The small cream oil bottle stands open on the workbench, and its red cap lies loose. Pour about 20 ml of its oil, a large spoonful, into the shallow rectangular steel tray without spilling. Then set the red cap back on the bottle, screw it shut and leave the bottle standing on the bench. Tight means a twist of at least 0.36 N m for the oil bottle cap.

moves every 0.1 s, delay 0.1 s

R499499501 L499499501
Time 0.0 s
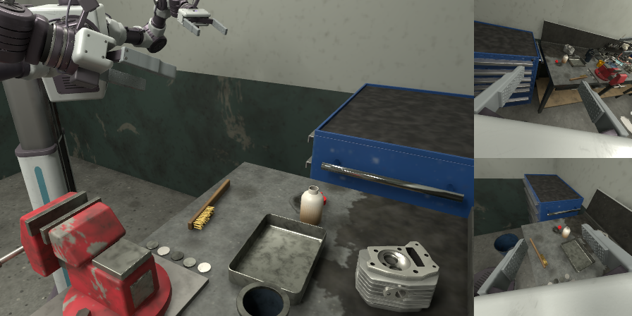C525 R463534411576541550564465432104e358534399 L477531574558533426422496437104e404546661

R506504501501502502500
R518511501502506505500
R533520501504511509500 L498500500
R544527502505515513500 L499500500
R551532502505518514500
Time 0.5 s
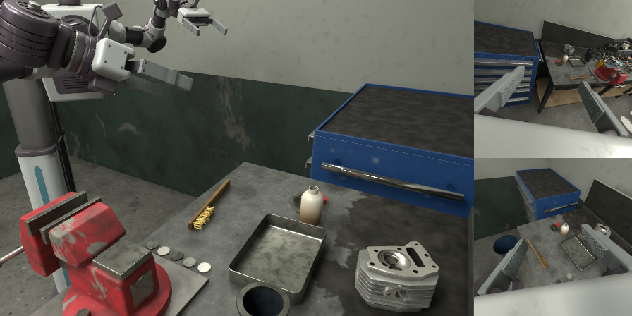C525 R472539411577546544560473424104e363535397 L477531574558534426422496437104e404546661

R554535503505519515500e547495486
R554536504505520514500
R553536505505521513500
R552538507504522511500
R551538508503522509500
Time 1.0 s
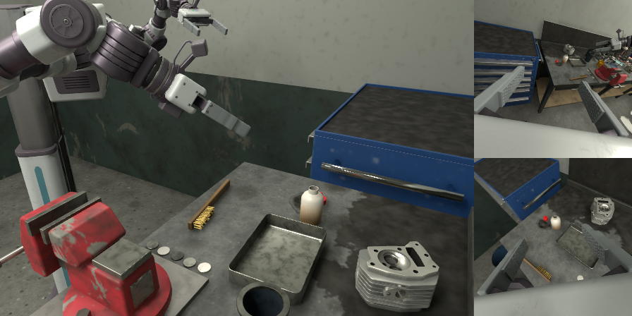C525 R499557413575562524535493407104e385531391 L477531574558534426422496437104e404546661

R550539510502523507500
R549539511501523505500
R548539513501523502500
R547539515501523500500
R544538517500523498500
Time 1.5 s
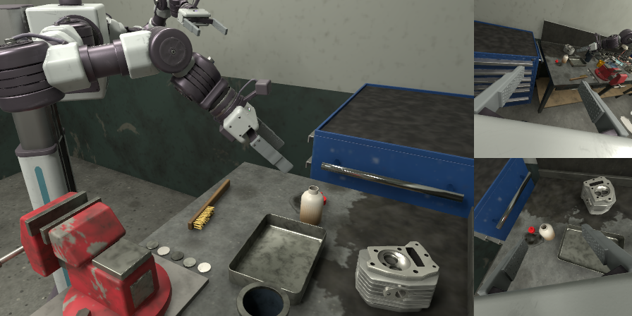C525 R525577418573569498498499400104e414527392 L477531574558534426422496437104e404546661

R541536517499521496500
R534530515499518496500
R527524513500514496500
R516514509500509497500e529504518
hold
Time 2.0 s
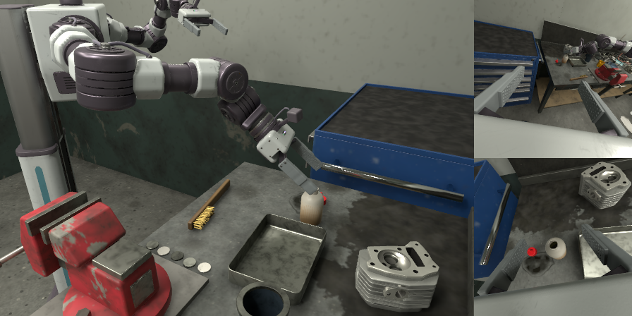C525 R543593425572565476468500405104e441531403 L477531574558534426422496437104e404546662

R500499501
hold
hold
hold
hold
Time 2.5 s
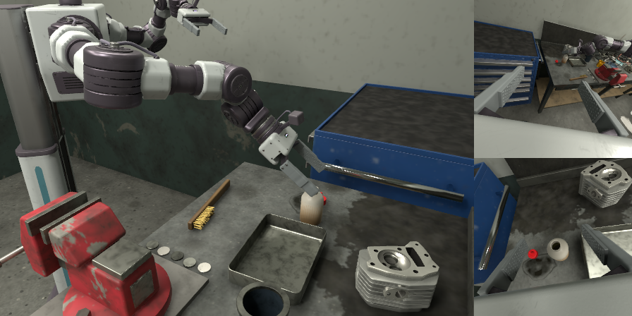C525 R544594426572564474466500406104e444531405 L477531574558533426422496437104e404546662

hold
R498498501
hold
hold
hold
R501510499500501500472
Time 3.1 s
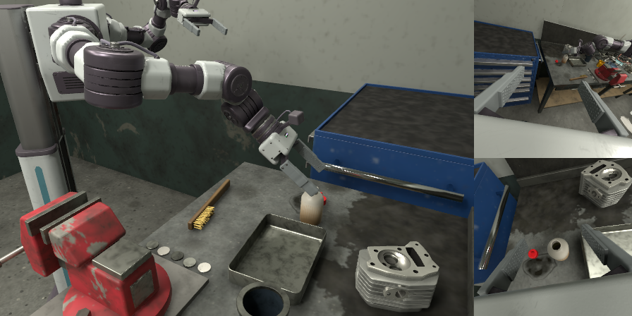C525 R544594426572564474466500406104e445531405 L477531574558534426422496437104e404546662

R503522499
R505533498
R506536499
R505534498
R504528499
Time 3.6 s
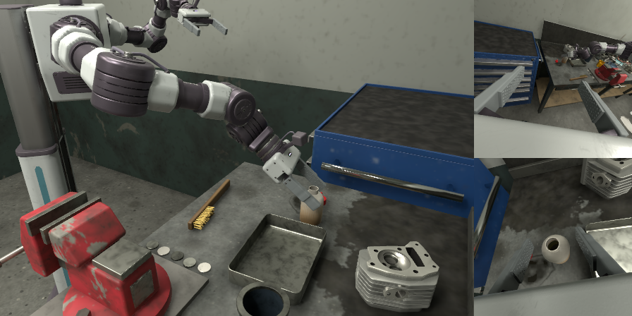C525 R546607425572565474465500406076e447534407 L477531574558534426422496437104e404546662

R502520499
R501514500
R500508500
hold
hold
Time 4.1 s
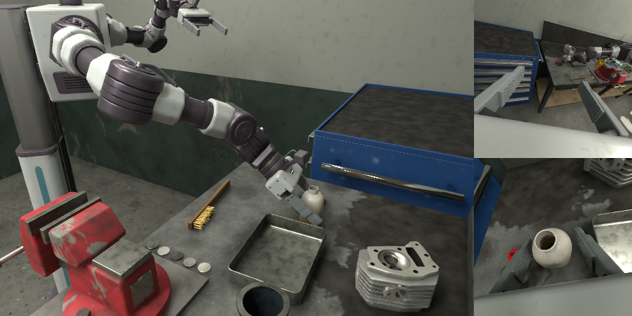C525 R548616424572564474466500406076e449539409 L477531574558534426422496437104e404546662

R498498501500500500460
R499498501499500500460
R499499500499500500460
R499499500500500500460
R499499500500500500460
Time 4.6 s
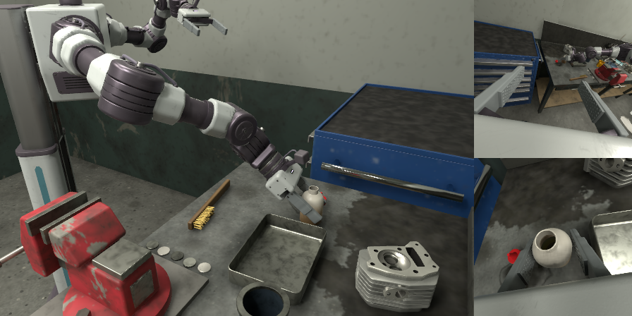C525 R548616425572564473466499406056e450539409 L477531574558534426422496437104e404546662

R499498501500500500460
R499498501500500499490
R499498501500500499490
R498499500500500500490
hold
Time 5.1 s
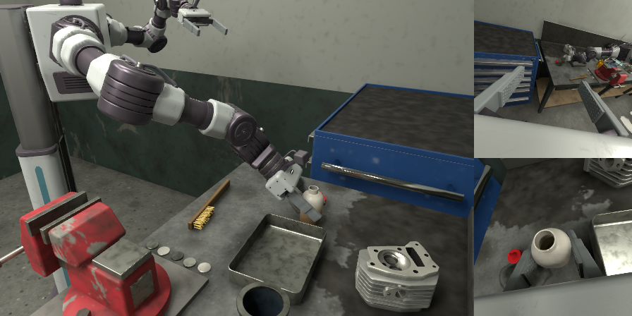C525 R548616425572564474466500406050e449539409 L477531574558534426422496437104e404546662

hold
hold
hold
hold
hold
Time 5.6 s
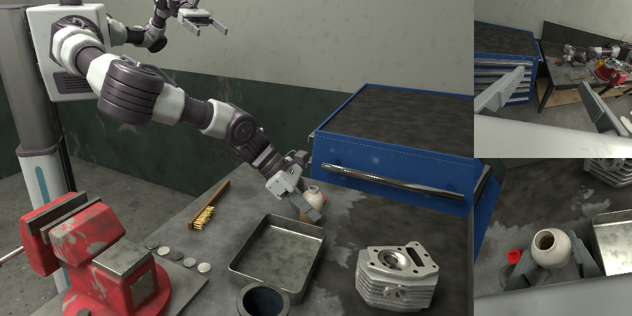C525 R548616425572564474466500406050e449539409 L477531574558534426422496437104e404546662

hold
R498498500
hold
hold
hold
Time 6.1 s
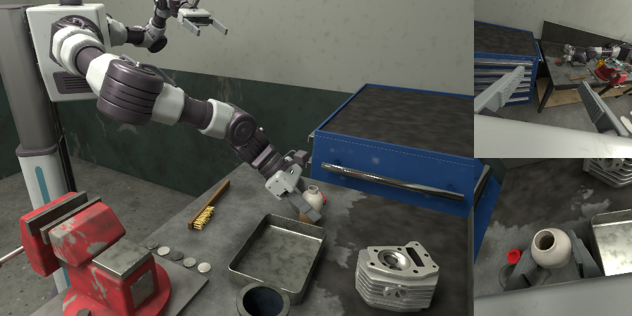C525 R547616424572564474466500406050e449539409 L477531574558534426422496437104e404546662

R498486500
R496472498
R493459492503502499500
R490457486507506497500
R486468478514511495500
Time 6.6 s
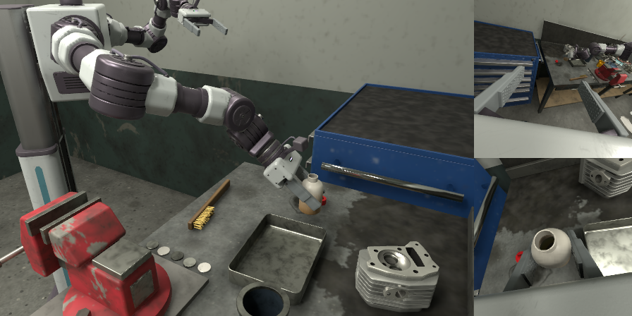C525 R546605422572564474464502407050e446535407 L477531574558534426422496438104e404546662

R483486473520514493500
R481498468523516492500
R482499468523517491500
R482499470523517491500
R483499472523517491500
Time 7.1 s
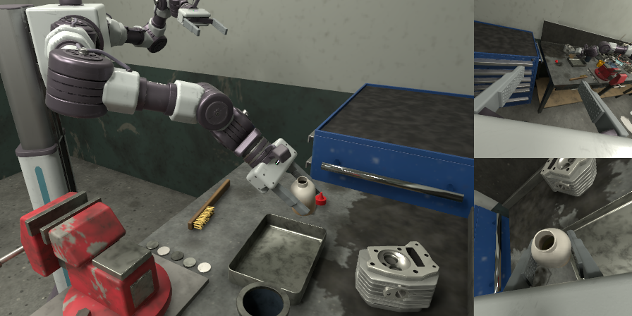C525 R538600408574564477445538426050e432532398 L477531574558534426422496438104e404546662

R487500478522518492500
R493501484522518492500
R499502493522518493500
R502503497522518493500
R504502501522518493500
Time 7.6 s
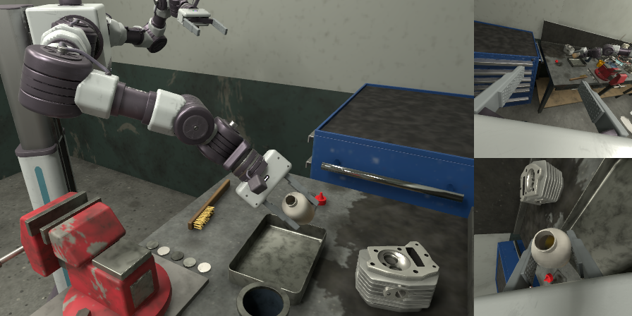C525 R535601399576562479435568466050e424530395 L477531574558534426422496437104e404546662

R505502501522518493500
R505500500521517492500
R505499498520516491500
R503499497518514492500
R502498498515512493500
